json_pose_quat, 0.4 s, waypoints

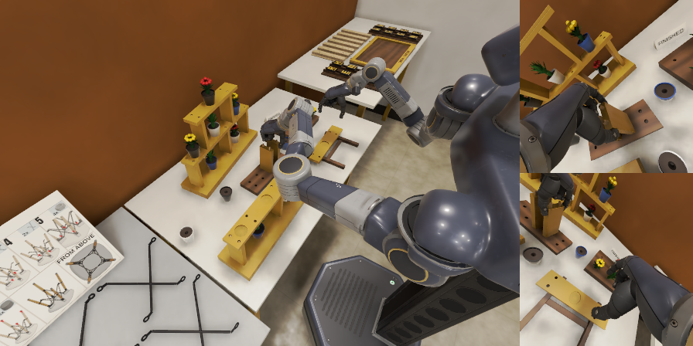R 462 -399 192, 0 0 -100, 100 9 0, 52, tips 15 1 124, 15 92 126, 6 43 74, -10 40 66, -22 39 59. L 601 -162 142, 0 0 -100, -100 7 0, 35, tips 15 -11 124, 15 -79 126, 7 -44 66, -10 -40 58, -21 -40 53. Base. Camera 202 530 846, 37 -55 -74, -84 -54 -2
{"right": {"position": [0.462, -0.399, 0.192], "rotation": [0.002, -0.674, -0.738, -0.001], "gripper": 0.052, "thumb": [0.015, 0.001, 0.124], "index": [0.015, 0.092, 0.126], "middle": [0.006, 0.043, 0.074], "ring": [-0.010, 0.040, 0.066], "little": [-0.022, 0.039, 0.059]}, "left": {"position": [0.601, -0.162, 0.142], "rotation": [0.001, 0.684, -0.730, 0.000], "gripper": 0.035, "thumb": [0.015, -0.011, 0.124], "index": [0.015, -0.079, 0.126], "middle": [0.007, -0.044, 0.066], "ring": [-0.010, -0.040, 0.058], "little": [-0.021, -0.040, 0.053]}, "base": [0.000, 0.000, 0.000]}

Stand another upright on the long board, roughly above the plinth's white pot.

{"right": {"index": [0.015, 0.093, 0.125], "middle": [0.006, 0.044, 0.073], "little": [-0.021, 0.039, 0.059]}, "left": {"position": [0.602, -0.162, 0.208], "gripper": 0.020, "thumb": [0.016, -0.031, 0.122], "index": [0.017, -0.059, 0.122], "middle": [0.007, -0.044, 0.064], "ring": [-0.010, -0.041, 0.057], "little": [-0.021, -0.040, 0.052]}}
